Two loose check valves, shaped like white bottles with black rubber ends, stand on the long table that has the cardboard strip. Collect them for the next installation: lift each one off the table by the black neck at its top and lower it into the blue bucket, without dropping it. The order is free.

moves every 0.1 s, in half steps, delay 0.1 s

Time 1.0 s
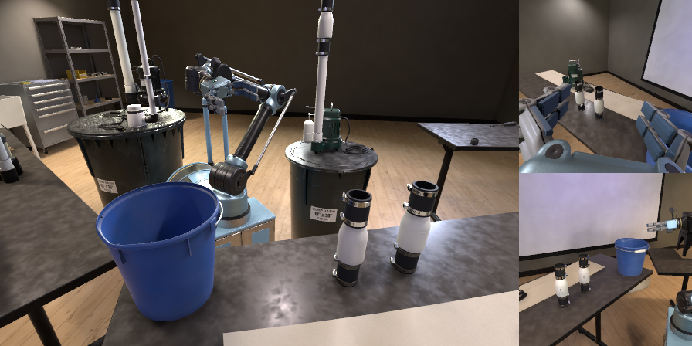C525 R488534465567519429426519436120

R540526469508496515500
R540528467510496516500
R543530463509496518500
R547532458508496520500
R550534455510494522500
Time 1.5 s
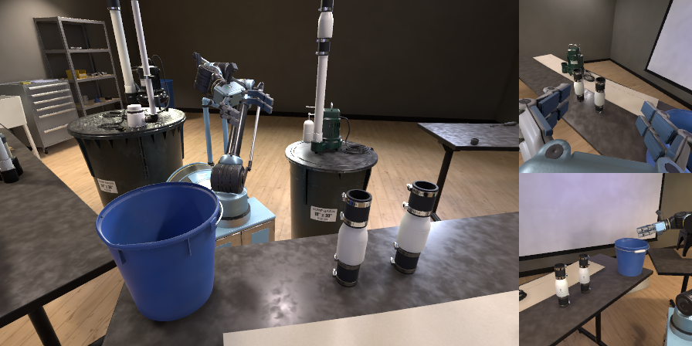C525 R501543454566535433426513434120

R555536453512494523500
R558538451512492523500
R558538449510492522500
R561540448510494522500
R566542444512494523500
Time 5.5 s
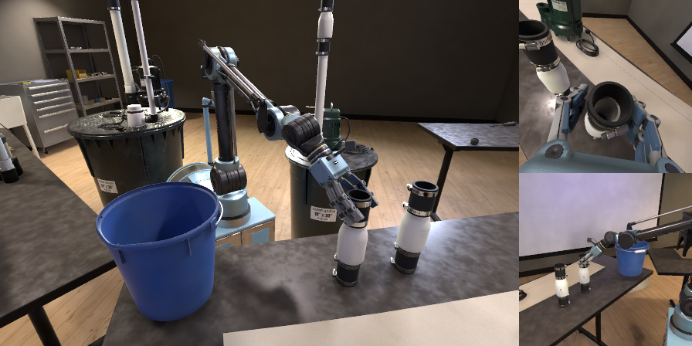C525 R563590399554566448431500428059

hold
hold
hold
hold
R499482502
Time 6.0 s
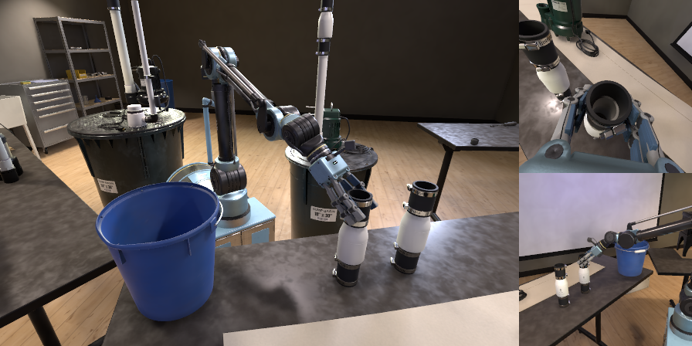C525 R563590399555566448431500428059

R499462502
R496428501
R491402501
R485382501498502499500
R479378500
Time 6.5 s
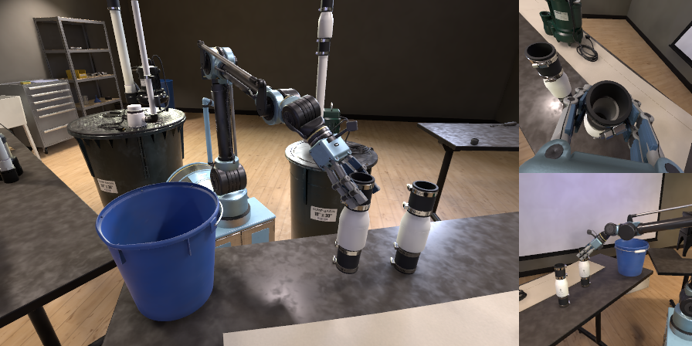C525 R562576399554566448431500428059

R471378499499504497500
R463382499499506497500
R450386499498508499500
R440392496498508499500
R427402493498510499500
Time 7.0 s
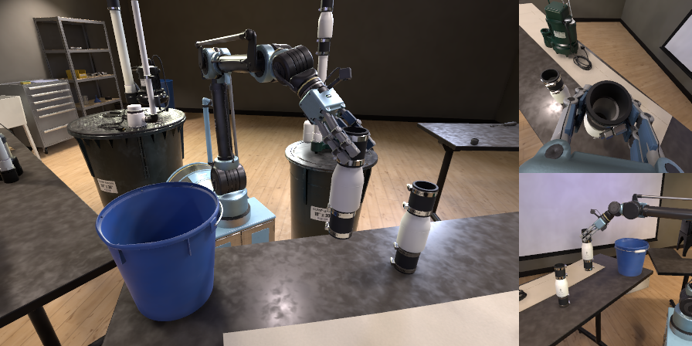C525 R551544398551566446427500432059

R416412494498512499500
R403422494498514499500
R396434492498514499500
R387446491498516499500
R385456492498518499500
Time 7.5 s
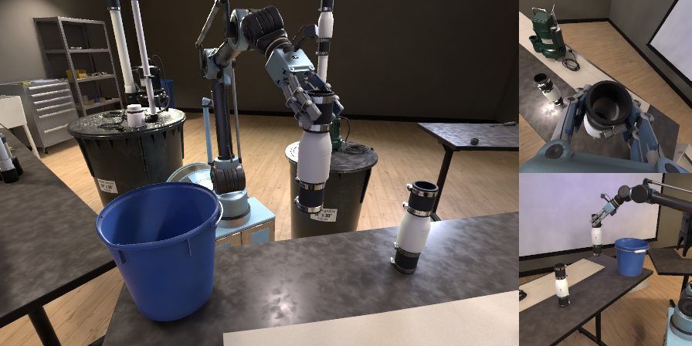C525 R527526396545566440420500440059

R381462491498520499500
R380470489500520500500
R377474490499520502500
R375478491499520502500
R375480491497520501500
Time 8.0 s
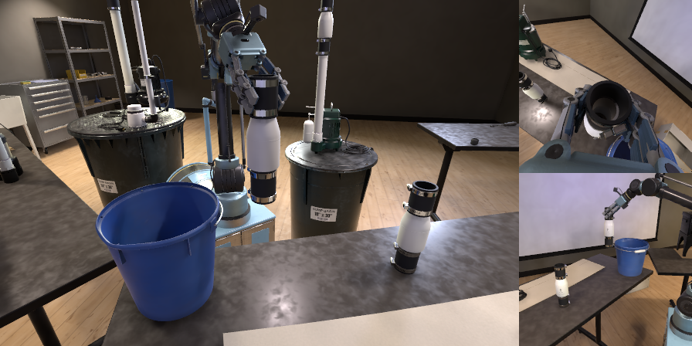C525 R498519393535566433412500453059

R375484489500520500500
R375488491500522500500
R373488491500522500500
R373490491499522502500
R373492489499522502500
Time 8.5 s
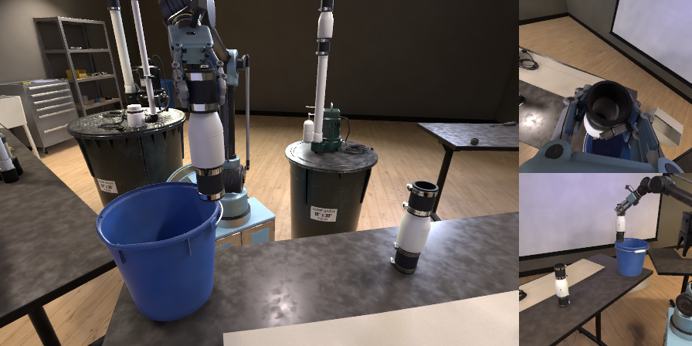C525 R467515390524565428405500469059

R373494491499522502500
R373496491500520500500
R379498491500520500500
R387498491500518500500
R413498495499514502500
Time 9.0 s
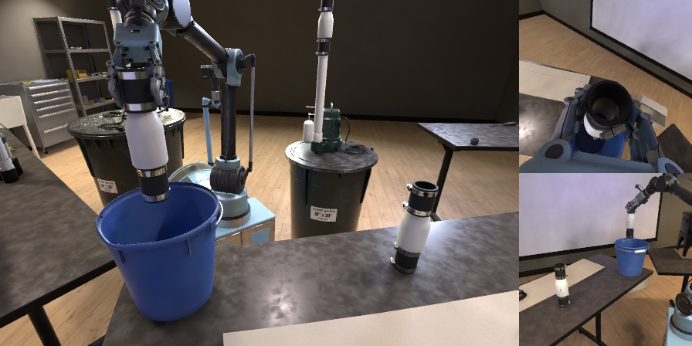C525 R437515387512565425401500485059

R440498496499510502500
R471500499
hold
hold
hold
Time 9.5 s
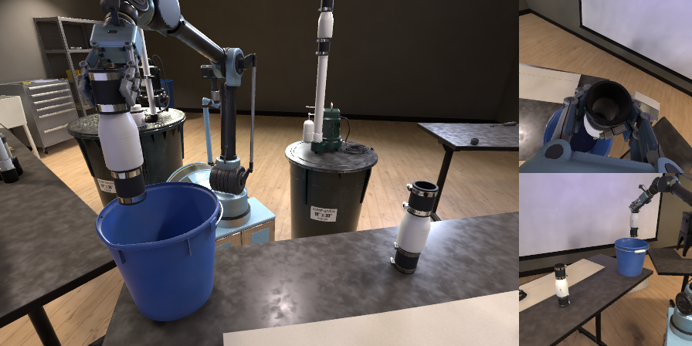C525 R430515386508565425401499489059

hold
hold
hold
R497498503
hold
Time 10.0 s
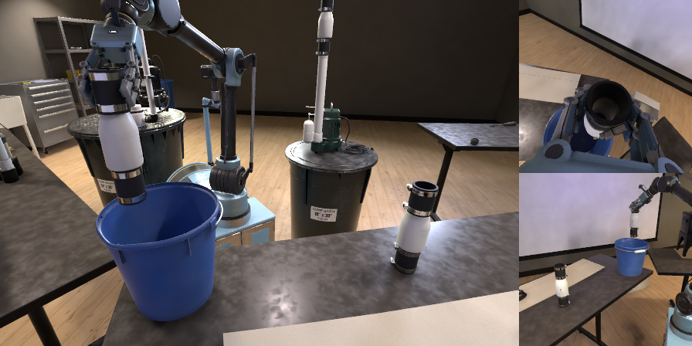C525 R430515386508565425401499489059

hold
hold
R496510505
R496526505501500498500
R497554503
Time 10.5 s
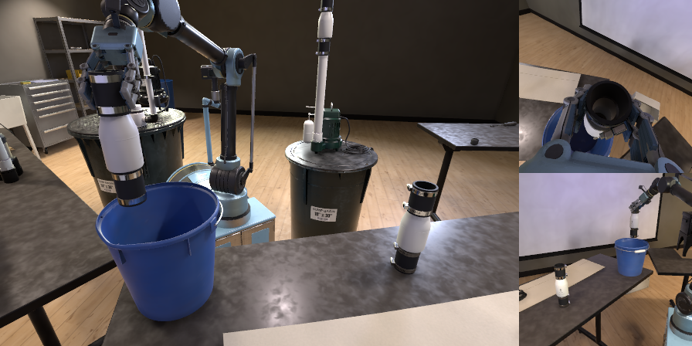C525 R430518386508565425401500489059

R497578503
R497598503502500501500
R496604505
R496608505
R496608505
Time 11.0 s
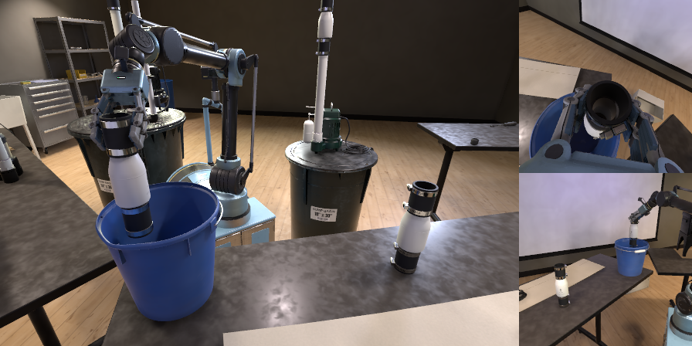C525 R430542386508565425401500489059

R496608505
R498606506
R498606506
R499606504
R497602503
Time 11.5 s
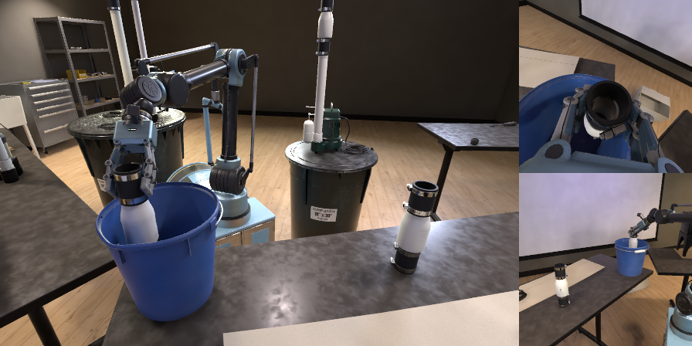C525 R429571386508565425401500489059

R497594503
R496572505
R498548506
R498528506
R499518504
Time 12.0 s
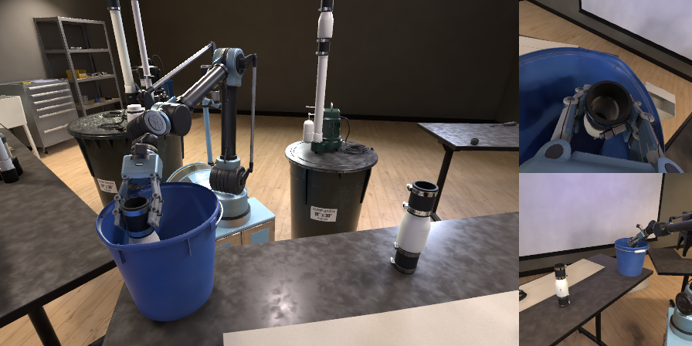C525 R429588386508566425401500489059

hold
R497500501
hold
hold
hold
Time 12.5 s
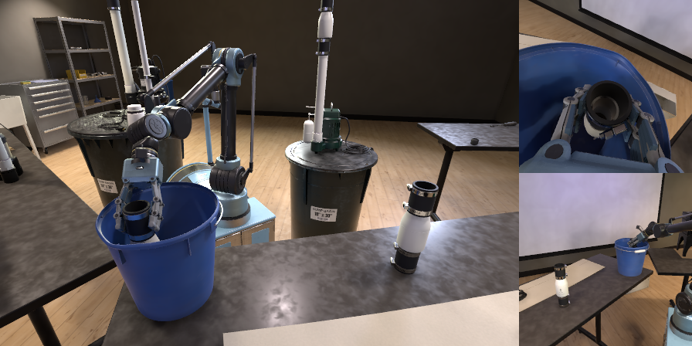C525 R429589386508566425401500489059

R499496502
hold
hold
hold
R497498503500500500520
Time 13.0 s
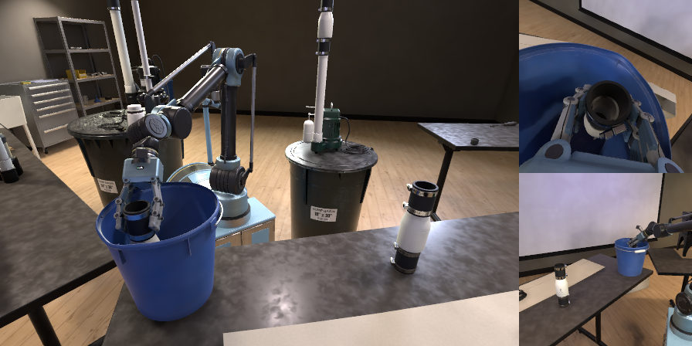C525 R430589386508566425401500489059

hold
hold
hold
hold
hold
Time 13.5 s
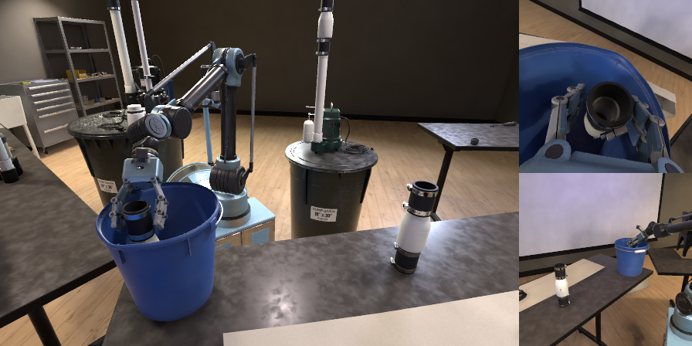C525 R429589386508566425401500489079

hold
hold
R498486508
R496468513
R495438523
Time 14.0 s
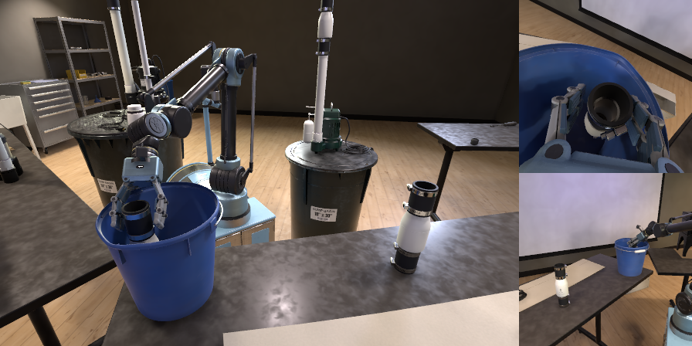C525 R429587387508566425401500489079

R495414530
R498396539
R506394540498500499540
R535406543498496499540
R567428540498492499539
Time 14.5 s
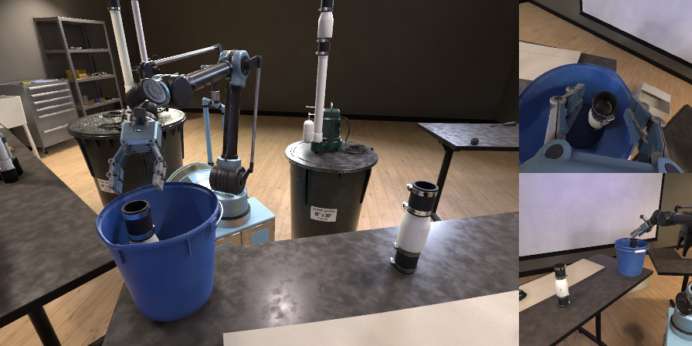C525 R430566395508566425401500489089

R596460533498486499500
R609486527499482497500
R617502523499478497500
R619504523499476497500
R619504521499476497500
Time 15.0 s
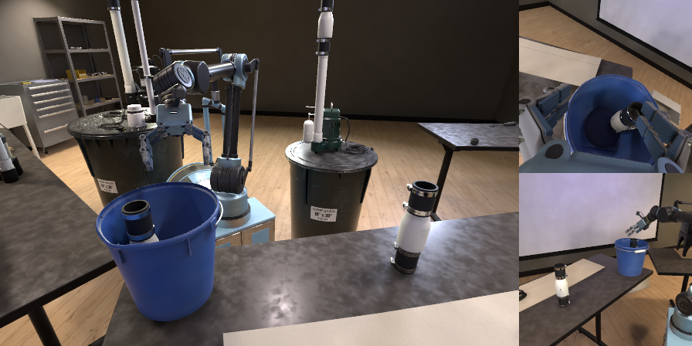C525 R458559403520566427403500474120

R619504523499476497500
R620506524499476497500
R620506524499474497500
R619504521499474497500
R619504521501474498500
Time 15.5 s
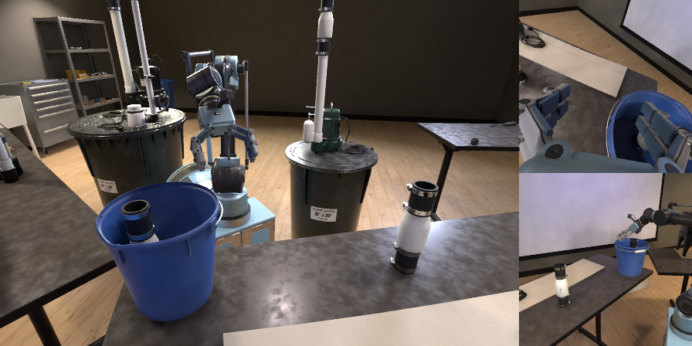C525 R488561408534565432410500456120

R619504523501476498500
R620504524499476497500
R620504524499476497500
R621504522499474497500
R619504523501476496500
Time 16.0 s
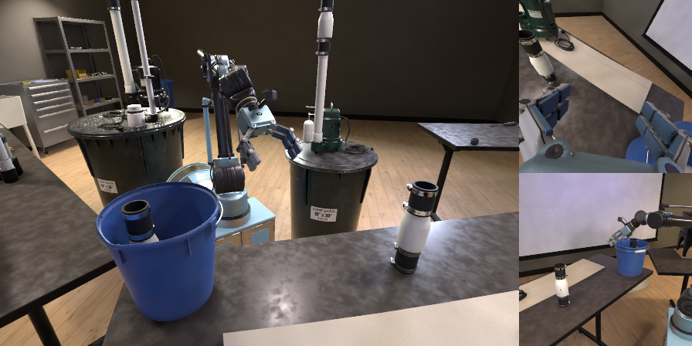C525 R515562413545565438419500441120

R619504523501476496500
R620504524501478498500
R620506524499478497500
R620506524499478497500
R619504523499478497500
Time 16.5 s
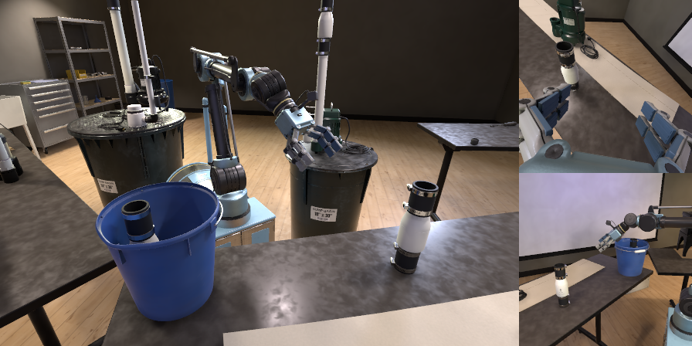C525 R547564419556564448433500426120

R621506522501480498500
R620508520501482498500
R622514514501482498500
R617520508501484498500
R611532500501486498500
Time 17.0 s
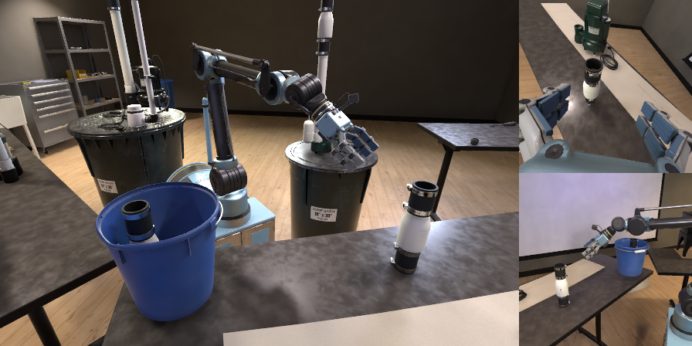C525 R577568423563564457444500417120

R597536493501488498500
R571534489
R543524491501496498500
R519512493
hold
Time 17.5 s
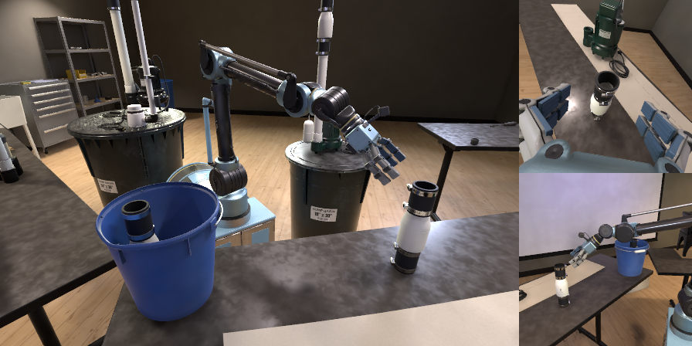C525 R593575421566564461448501414120

hold
hold
hold
hold
R501496503
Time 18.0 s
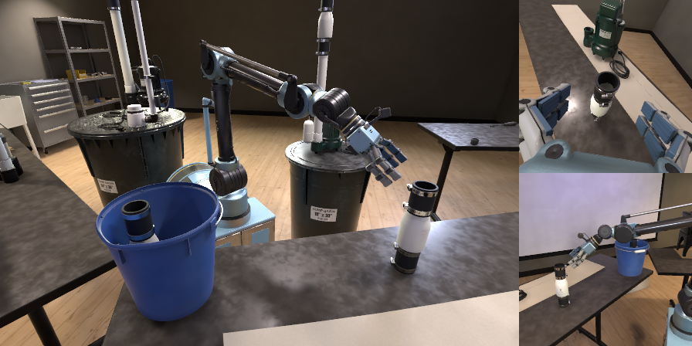C525 R593575421566564461449501414120

hold
hold
hold
R508506496500500500496
R520516490498500499486
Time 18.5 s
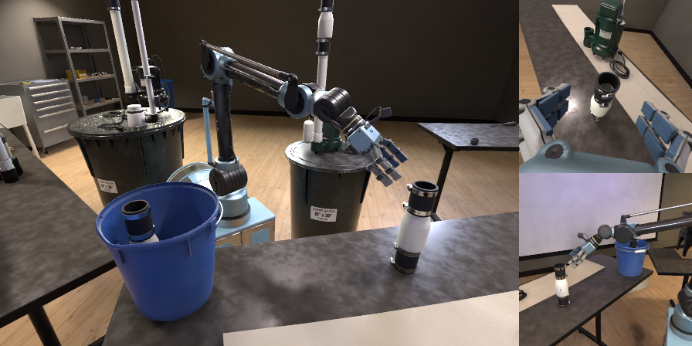C525 R594575420566564461449501414120

R538532481
R550544474498498499486
R559552466
R557550468500500500489
R543538476
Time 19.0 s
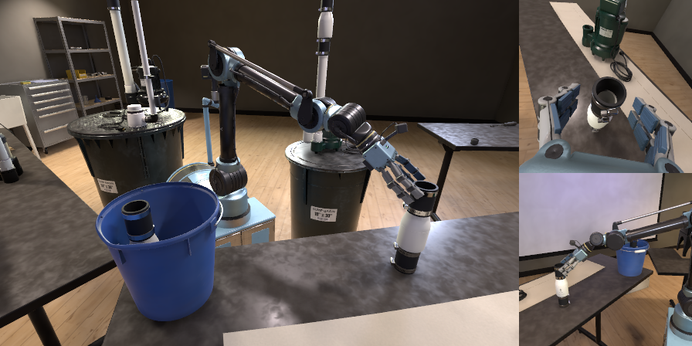C525 R606587413567563461449500414087

R528524484
R513510494
hold
hold
R499496502500500500460
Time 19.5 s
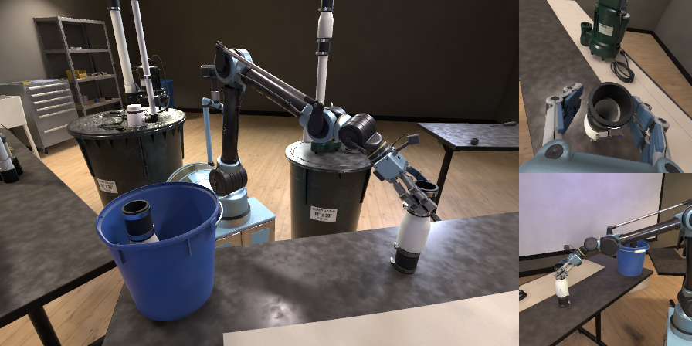C525 R610590411567563461449500414087

R499496502500500500460
R499496502500500500460
R497496501500500500469
hold
hold
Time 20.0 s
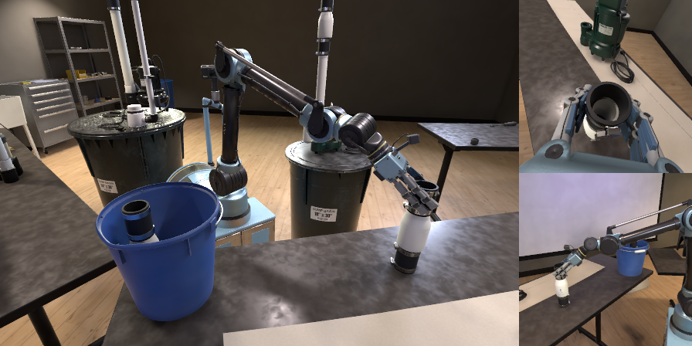C525 R610590411567563461449500414057

hold
hold
R499482502
R497462503
R491428501
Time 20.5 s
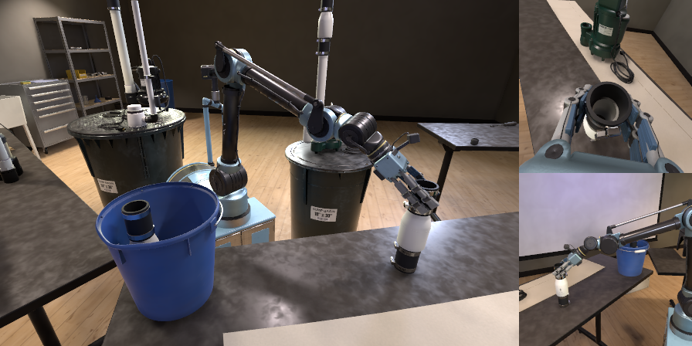C525 R610587411566564461449500414057

R483400501
R471384499498502499500
R459384497498506499500
R445390495498508499500
R433396493499508497500
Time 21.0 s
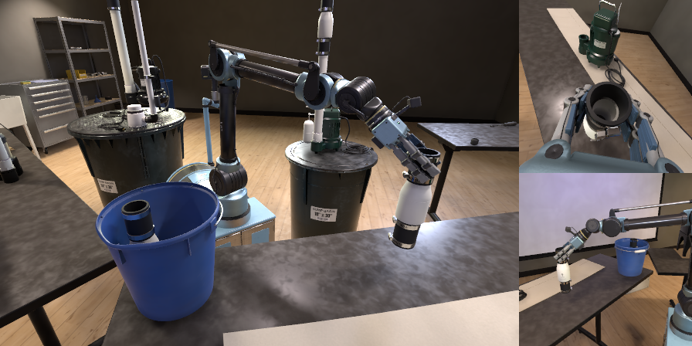C525 R602561410565564459446500416057

R421402491499510497500
R413410489499512497500
R406420491498514499500
R401428489498514499500
R395434487500516500500
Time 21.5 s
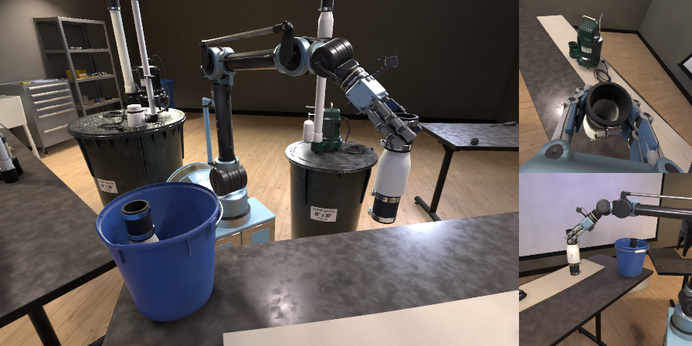C525 R583542407561564453439500420057

R391440486500516500500
R387448487498518499500
R385452486498518499500
R382456487500520500500
R383460485499520502500
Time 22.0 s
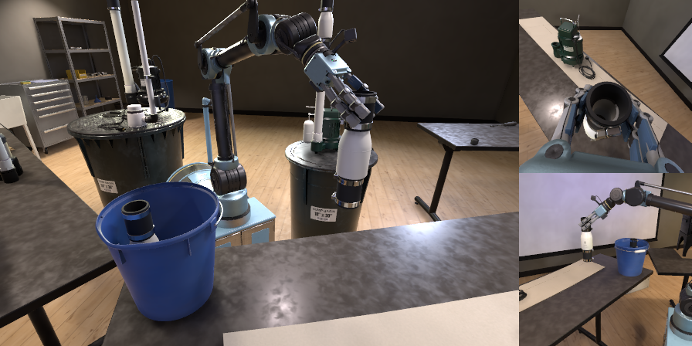C525 R552528403554564445428501431057

R381464485499522502500
R381468485500522500500
R378470486500524500500
R377474486497524501500
R377476486497524501500
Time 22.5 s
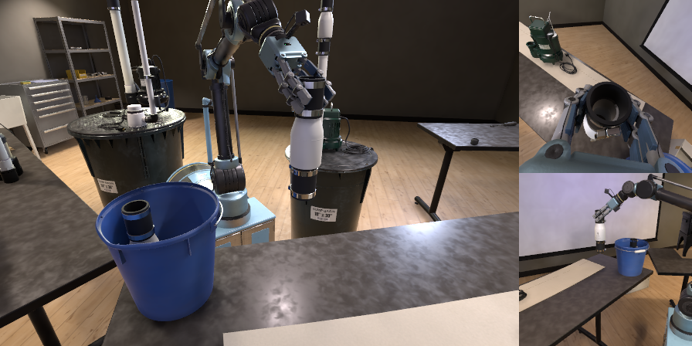C525 R522520399542564436416500445057

R377478486500524500500
R375482483500526500500
R373484484499526502500
R373486484499526502500
R375488485500526500500
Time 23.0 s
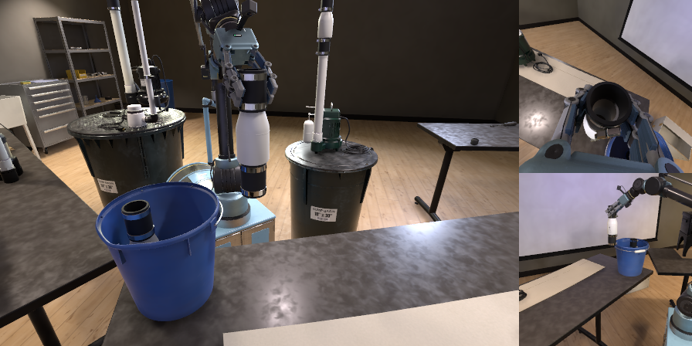C525 R495516395530564429408500461057

R375492485500526500500
R375492485499526502500
R377494486499526502500
R385496486500524500500
R411498490500518500500
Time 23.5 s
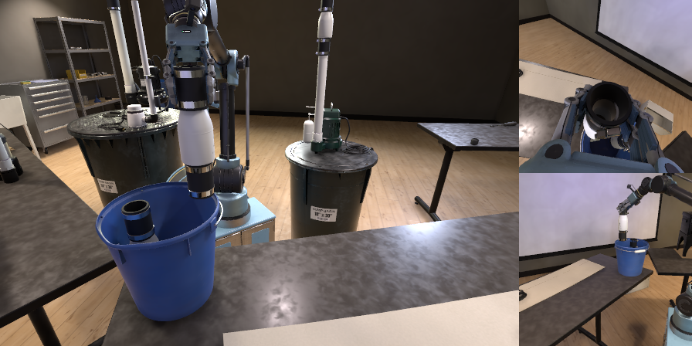C525 R465515391514563424402500482057

R441498494501512503500
R469498498
hold
hold
R497498501
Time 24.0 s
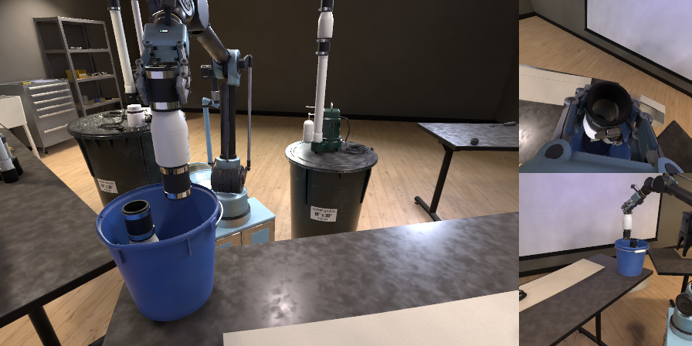C525 R455515389508564424401499489057

hold
hold
hold
R495498503
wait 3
R497510503
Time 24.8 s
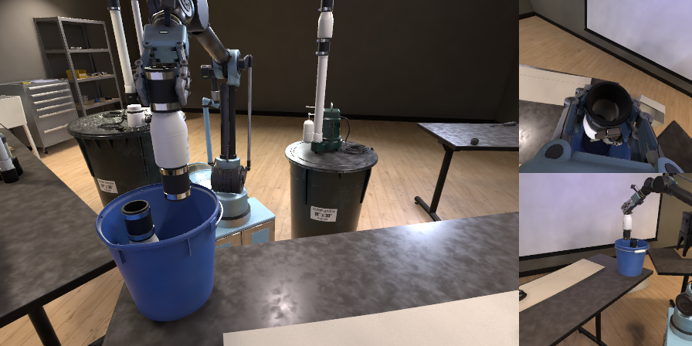C525 R455515389508564424401499488057

R497526503499500497500
R497554503
R496578505501502498500
R499598504
R498604506
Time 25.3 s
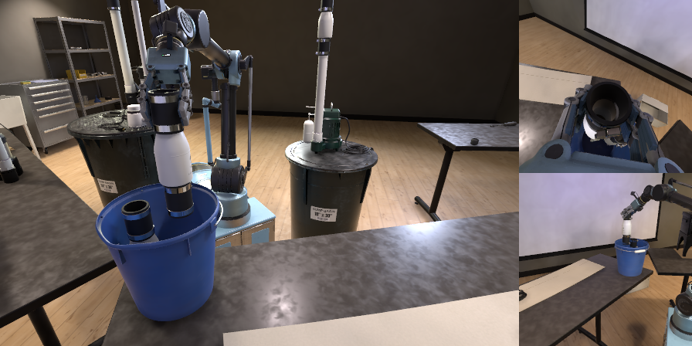C525 R455531389508563423401500489057

R497606503
R496606505
R497608503
R498608506
R499608504
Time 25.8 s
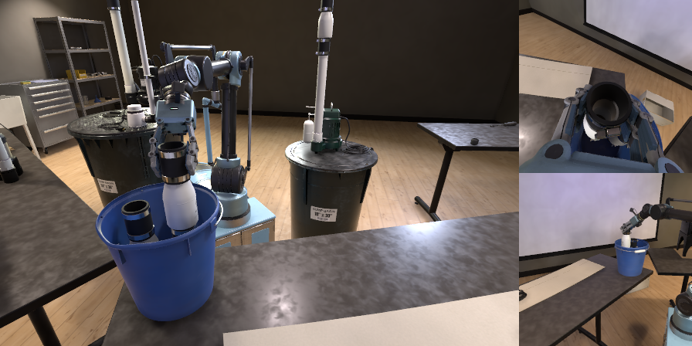C525 R454556389508563423401500489057

R498606506
R497602503
R496592505
R497570503
R499548504
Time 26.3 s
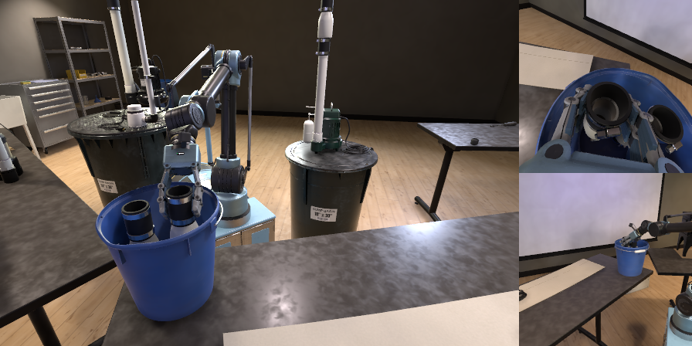C525 R454584389508563423401500489057

R499528504
R496518505
R497506503
hold
hold
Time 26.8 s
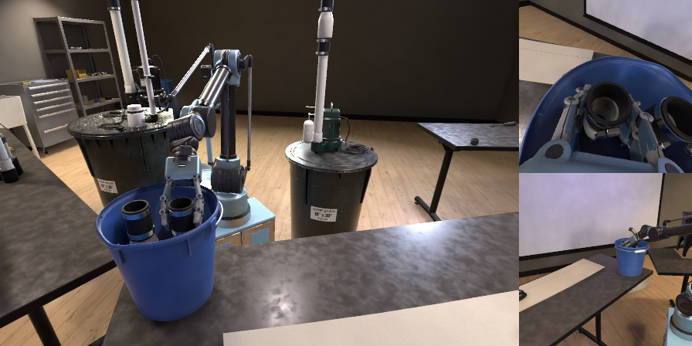C525 R454589389508564423401500489057

R497496503
hold
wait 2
R499498502500500500522
hold
hold
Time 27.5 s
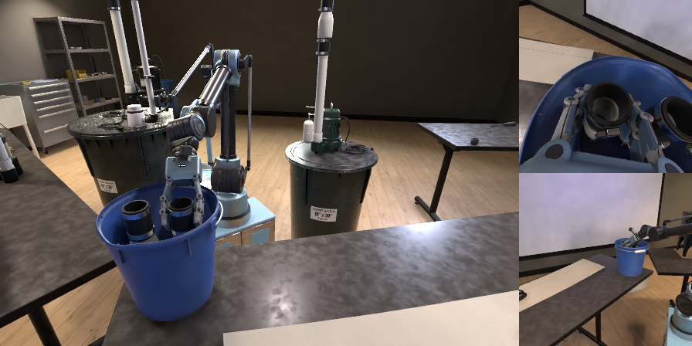C525 R455589389508564423401500489072

hold
hold
R496490507
R496478513
R494452525
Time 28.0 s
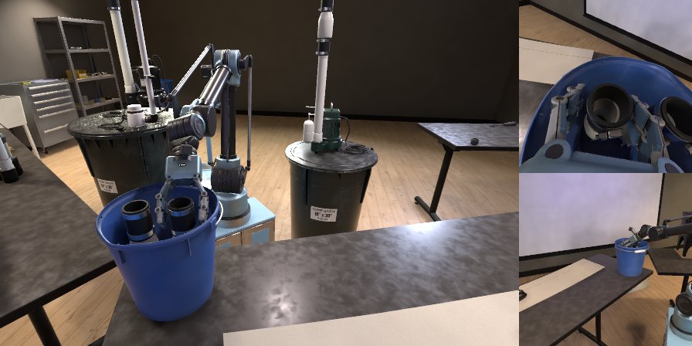C525 R454587390508564423401500489079

R495426536
R494406546
R494396551498500499540
R492396550498500499540
R493400548498500499538
